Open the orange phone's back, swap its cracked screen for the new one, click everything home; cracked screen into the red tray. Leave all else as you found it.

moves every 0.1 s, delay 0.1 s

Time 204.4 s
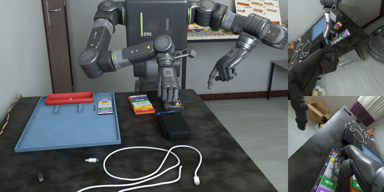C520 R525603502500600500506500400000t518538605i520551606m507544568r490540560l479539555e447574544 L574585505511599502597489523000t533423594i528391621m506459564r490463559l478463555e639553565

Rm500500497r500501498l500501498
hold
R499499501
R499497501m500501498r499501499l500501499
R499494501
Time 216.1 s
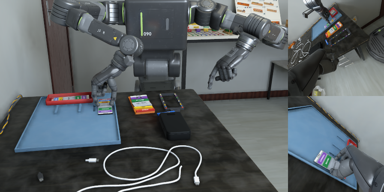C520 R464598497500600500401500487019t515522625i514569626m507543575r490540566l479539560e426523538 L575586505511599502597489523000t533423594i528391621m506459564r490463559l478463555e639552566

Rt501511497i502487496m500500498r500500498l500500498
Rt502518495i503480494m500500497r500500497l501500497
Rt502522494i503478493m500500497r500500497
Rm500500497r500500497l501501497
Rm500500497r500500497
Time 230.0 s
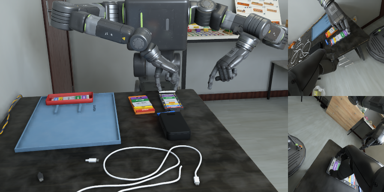C520 R522596527499600500599501511028t515518624i516578625m506545563r490543556l478541551e425526538 L575585505511599502597489523000t533423594i528391621m506459564r490463559l478463555e639552566

hold
hold
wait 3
R499500500500497499500
R499501499500494499500
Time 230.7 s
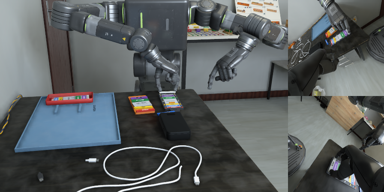C520 R522596527500600500599500511028t515518624i516578625m506545563r490543556l478541551e426527538 L575585505511599502597489523000t533423594i528391621m506459564r490463559l478463555e639552566

R499502499
R499501500
R499501501
R499502501
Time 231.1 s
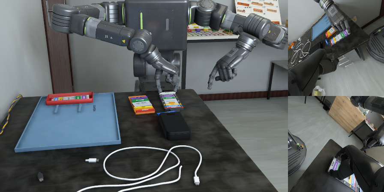C520 R522597527500600500599500516028t515518624i516578625m506545563r490543556l478541551e426529538 L575585505511599502597489523000t533423594i528391621m506459564r490463559l478463555e639552566

R499504501
R498505501
R497508501500499500500
R496509501
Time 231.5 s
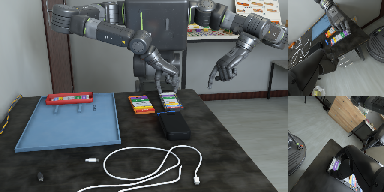C520 R522598527501600500599499516028t515518624i516578625m506545563r490543556l478541551e426530538 L575585505511599502597489523000t533423594i528391621m506459564r490463559l478463555e639552566

R496511501
R496512500
R496512501
hold
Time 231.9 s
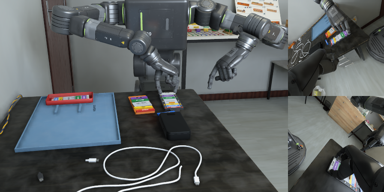C520 R522598527502600500599498517028t515519624i515578625m506545563r490543556l478541551e425531538 L574585505511599502597489523000t533423594i528391621m506459564r490463559l478463555e639552565

R497508501
R498504501
R499501501
R500500501
R500499501t501511498i501487498m500500502r500499502l500500501
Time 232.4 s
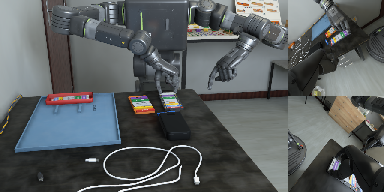C520 R522598526501600500599499517028t515519624i515578625m506545563r490543556l478541551e425531538 L575586505511599502597489523000t533423594i528391621m506459564r490463559l478463555e639553565

Rt501502500i500496500m500500506r500499503l501499505
Rt500495500i499502500m500497509r500498508l501497506
Rt500494500m500499508r500499505l501498506
Rt500494500i500503500m500500505
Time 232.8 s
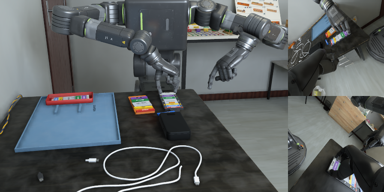C520 R522597526501600500599499517028t515518624i515578625m506544569r490541560l479540555e426530538 L575585505511599502597489523000t533423594i528391621m506459564r490463559l478463555e639552566

Rt500495500i500503500r500500502
Rm500500501r500500502l500500501
Rt501500500r500500502l500500501
Rt500501500r500500502
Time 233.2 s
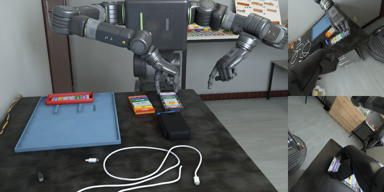C520 R522598526500600500599500517035t515512624i515581625m506543574r490541565l479539559e426530538 L574585505511599502597489523000t533423594i528391621m506459564r490463559l478463555e639552566

hold
Rt500501500
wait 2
R492492499e495494503
R483485495
R468486488499499500500i500499500
R456494484500498500500
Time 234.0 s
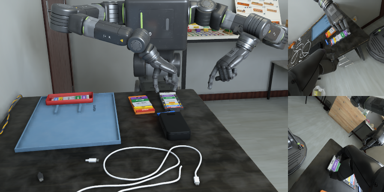C520 R520595525500600500599500517035t515513624i515581625m506543574r490540566l479539559e423528539 L575585505511599502597489523000t533423594i528391621m506459564r490463559l478463555e639552566

R450499480500497500500e469508519
R452500481e475506517
R463499486500498500500e482504513
R473500491
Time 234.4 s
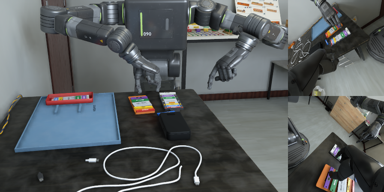C520 R502594518501600500598499520034t515513624i515580625m506543574r490540566l479539559e411531546 L574586505511599502597489523000t533423594i528391621m506459564r490463559l478463555e639552566

R486500496
R495500498
hold
hold
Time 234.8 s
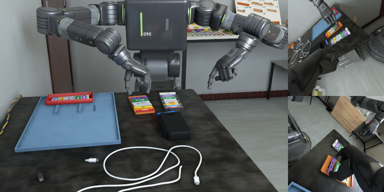C520 R495594515501600500598499521034t515513624i515580625m506543574r490540566l479539559e408532549 L574585505511599502597489523000t533423594i528391621m506459564r490463559l478463555e639552566

hold
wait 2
R500505501500499500500
R500510501
R500511501
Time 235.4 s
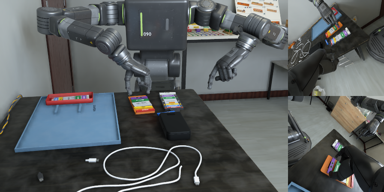C520 R495595515500600500598500521034t515513624i515580625m506543574r490540566l479539559e408532549 L574585505511599502597489523000t533423594i528391621m506459564r490463559l478463555e639552566

R500507500
R500503501
hold
hold
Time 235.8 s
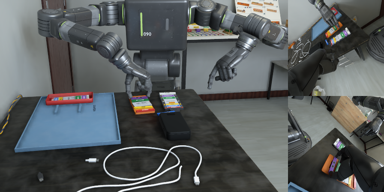C520 R495598515500600500598500521034t515513624i515580625m506543574r490540566l479539559e409534548 L574585505511599502597489523000t533423594i528391621m506459564r490463559l478463555e639552566

Rt500503500
R499502501500500500500t500505500
hold
Rt500505500
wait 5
Rt500503500i500496500
Rt500510499i501489499m500500498r500500498l500501498
Rt501518497i502482497m500500497r500500497l501500497
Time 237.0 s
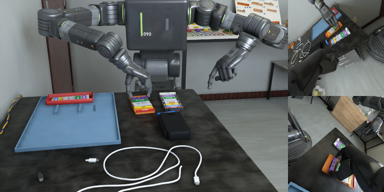C520 R495598515500600500598500521032t515515624i515580625m506543574r490540566l479539559e409534548 L574585505511599502597489523000t533423594i528391621m506459564r490463559l478463555e639552566

Rt501519497i502482497m500500497l501500497
Rm500500497r500500497l501501497
Rm500500497r500500497l501500498
Rm500500497r500500497l500500498
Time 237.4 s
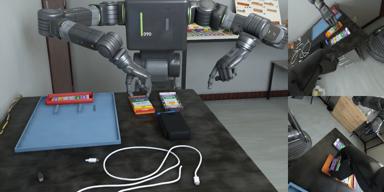C520 R495597515500600500598500521029t514517624i515577625m506543570r490540562l479540555e409534548 L575585505511599502597489523000t533423594i528391621m506459564r490463559l478463555e639552566

Rm500500497r500500497l500500498
hold
Rm500500497r500501497l500501498
hold
hold
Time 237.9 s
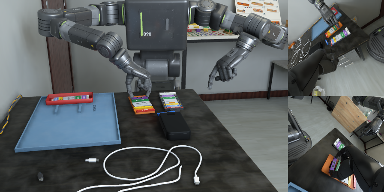C520 R495597515500600500598500521029t514517624i515577625m506543566r490541558l479540553e409534548 L575585505511599502597489523000t533423594i528391621m506459564r490463559l478463555e639552566

R499496501m500501498r499501499l500501499
R500490502
R509486504500501500500
R521487507500503500500m500501499r500501499e510489492
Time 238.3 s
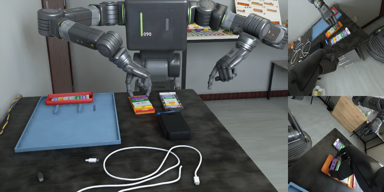C520 R495596515500600500598500521029t514517624i515577625m506544563r490542557l478541551e409533548 L574586505511599502597489523000t533423594i528391621m506459564r490463559l478463555e639552566

R536492511500504500500e519488486
R546496513500506500500e528489481
R551499515500507500500e532490480
R548500514500507500500e532491482
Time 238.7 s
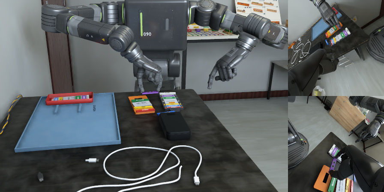C520 R508593518500600500599500516029t514517624i515577625m506545562r490542556l478541551e416529543 L574585505511599502597489523000t533423594i528391621m506459564r490463559l478463555e639552566

R534505510e526495487
R519509507500502499500
R506509503
hold
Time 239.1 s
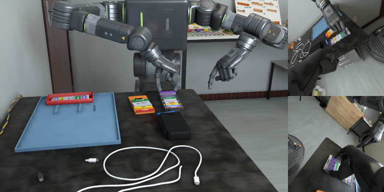C520 R523595523499600500600501510029t514517624i515577625m506545562r490542556l478541551e427527538 L575585505511599502597489523000t533423594i528391621m506459564r490463559l478463555e639552566

hold
hold
hold
hold
hold
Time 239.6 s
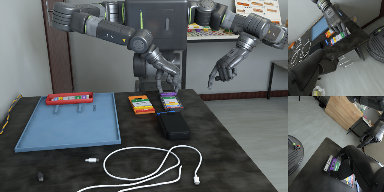C520 R523596523500600500600500509029t514517624i515577625m506545562r490542556l478541551e427527538 L575585505511599502597489523000t533423594i528391621m506459564r490463559l478463555e639552566

R500500501499503500500
R500501502499504500500
R500501502
R499501501500501500500
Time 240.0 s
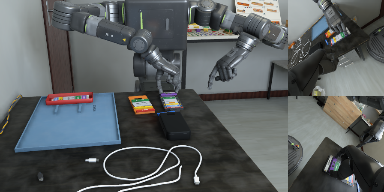C520 R523597523500600500600500506029t514517624i515577625m506545562r490542556l478541551e427527538 L575585505511599502597489523000t533423594i528391621m506459564r490463559l478463555e639552566

R499502500
R499502501
R499503501
R498505501
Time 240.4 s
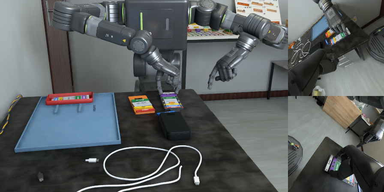C520 R523597523500600500600500506029t514517624i515577625m506545562r490542556l478541551e427527538 L575585505511599502597489523000t533423594i528391621m506459564r490463559l478463555e639552566

R498507501
R497509501
R496511500
R496512500
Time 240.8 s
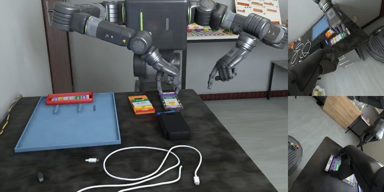C520 R523598523500600499600500506029t514517624i515577625m506545562r490542556l478541551e427527538 L574585505511599502597489523000t533423594i528391621m506459564r490463559l478463555e639552566

R496513500
R496512501
R497508501
R498504501
R499502501
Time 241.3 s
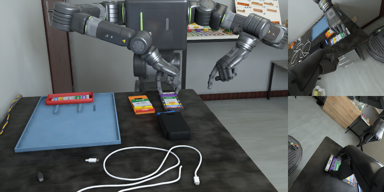C520 R523598523500600499600500506029t515517624i515578625m506545562r490542556l478541551e427528538 L575586505511599502597489523000t533423594i528391621m506459564r490463559l478463555e639552566

R500500501r500501500
Rt501513498i501487498m500499503r500500502l500500501
Rt501504500i500496500m500499506r500499503l500499503
Rt500497500i499502500m500498509r500498507l501498507
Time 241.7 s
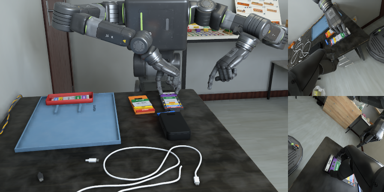C520 R523598523500600500600500506029t515517624i516577625m506545563r490543557l478541551e427528538 L574586505511599502597489523000t533423594i528391621m506459564r490463559l478463555e639552565

R499500501t500496500i499503500m500499508r500499505l500499504
R499500501t500496500i499504500m500500506
Rt501496500i500504500r500500502l500500502
Rr500500502
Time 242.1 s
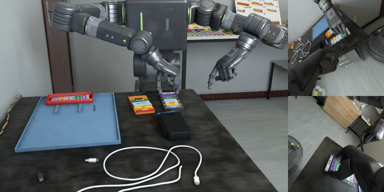C520 R523598523500600500600500506031t515515624i515579625m506543573r490541563l478540556e427528538 L575585505511599502597489523000t533423594i528391621m506459564r490463559l478463555e639552566

Rt500497500i500502500r500500502
Ri500499500r500500502l501500501
Ri500499500r500499501
Rr500499501
hold
Rt500501500i500498500
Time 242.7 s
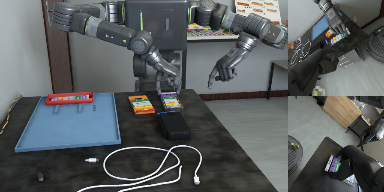C520 R523598523500600500600500506036t515511624i515581625m506544574r490540566l479540559e427528538 L575585505511599502597489523000t533423594i528391621m506459564r490463559l478463555e639552566

R495495499t501508500i501492500m500500498r500500499
R489487496t501515499i502486499m500500497r500500497l500500497
R476485489500498500500t501515498i502487498m500500497e483497508
R462491481500497500500t499494500i499507500m500500502r500500501l500500501e475504513
R453497476500496500500t499489501l500500502e473511515
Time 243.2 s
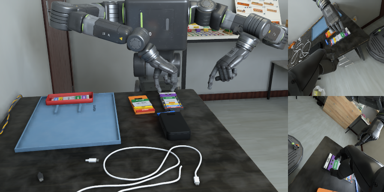C520 R519594521500600500600500506017t516524624i517568624m506544572r490540564l479540557e423527539 L575585505511599502597489523000t533423594i528391621m506459564r490463559l478463555e639552566

R450499475500495500500e474512516
R457500479500496500500l500500501e480510513
R467500484500497500500e487507509
R480500491
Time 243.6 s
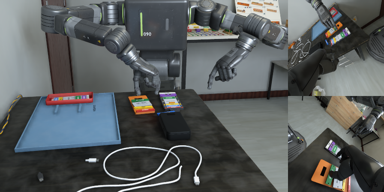C520 R501594511500600500599500512033t515514625i515580625m506544574r490540566l479540559e413531545 L574585505511599502597489523000t533423594i528391621m506459564r490463559l478463555e639552566

R491500496
hold
hold
hold
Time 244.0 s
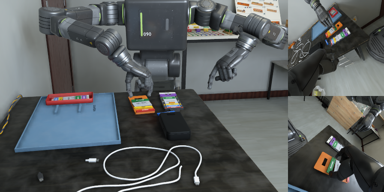C520 R496594508500600500599500513034t515513625i515580625m506544574r490540566l478539559e411532547 L574585505511599502597489523000t533423594i528391621m506459564r490463559l478463555e639552566

hold
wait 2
R500505501500499500500
R500509501
R500511501500499500500
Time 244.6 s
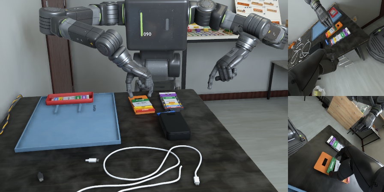C520 R496595508500600500599500514034t515513625i515580625m506544574r490540566l478539559e411532546 L574585505511599502597489523000t533423594i528391621m506459564r490463559l478463555e639552566

R500507500
R499504501
hold
hold
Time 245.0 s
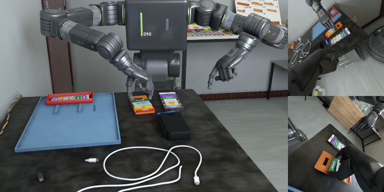C520 R496597508500600499599500515034t515513624i515580625m506544574r490540566l478539559e412534546 L574585505511599502597489523000t533423594i528391621m506459564r490463559l478463555e639552566

R499502501t500504500i500497500
Rt500506500i500495500
hold
Ri500495500
Rt500505500i500495500
Rt500500499
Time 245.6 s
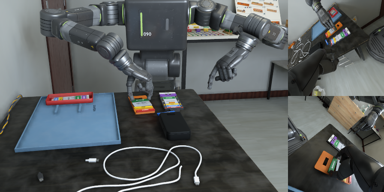C520 R496597508500600499599500515030t515515625i515576625m506544574r490540566l478539559e412534546 L574585505511599502597489523000t533423594i528391621m506459564r490463559l478463555e639552566

Rt500502500i500499500
Rt500509499i501492499m500500498r500500499l500500499
Rt501517498i502486498m500500497r500500497l501500497
Rt501521496i502481496m500500497
Rm500500497r500500497l501501497
Rm500500497r500500497
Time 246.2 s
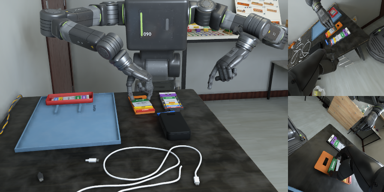C520 R496597508500600500599500515030t515515624i515575625m506544571r490540563l479540557e412534546 L574585505511599502597489523000t533423594i528391621m506459564r490463559l478463555e639552566

Rm500500497r500500497l500500498
Rm500500497r500500497l500500498
hold
Rm500500497r500501497l500501498
hold
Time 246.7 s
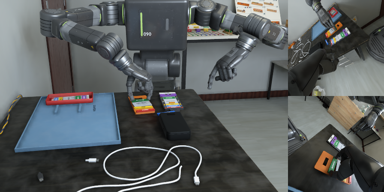C520 R496597508500600500599500515030t515515624i514575625m506544567r490540559l479540553e412534546 L574585505511599502597489523000t533423594i528391621m506459564r490463559l478463555e639552566

Rm500500497l500501498
Rm500501498r499501499
R499502501
R499496501
R500490501m500500499r500502499
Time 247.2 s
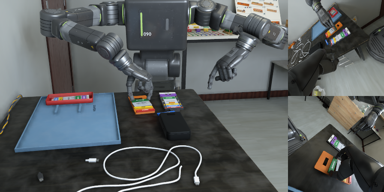C520 R496597508500600500599500515030t515515624i514575625m506545563r490541557l478542551e412534546 L574585505511599502597489523000t533423594i528391621m506459564r490463559l478463555e639552566

R508486504
R518487507500501500500e509490494
R534491512500502500500e518489488
R545496515500503500500e527490483
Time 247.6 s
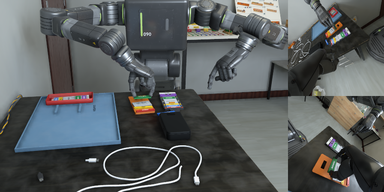C520 R500594509500600500599500514030t515515624i514575625m506545563r490543556l478542551e413532545 L574585505511599502597489523000t533423594i528391621m506459564r490463559l478463555e639552566

R550499517e531493482
R548500516500502500500e532493483
R535504512
R520509508500502499500
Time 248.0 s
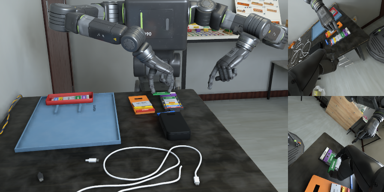C520 R518593515499600500599501511030t515515624i514575625m506545563r490543556l478542551e425528539 L575585505511599502597489523000t533423594i528391621m506459564r490463559l478463555e639552566

R507508504
hold
hold
hold
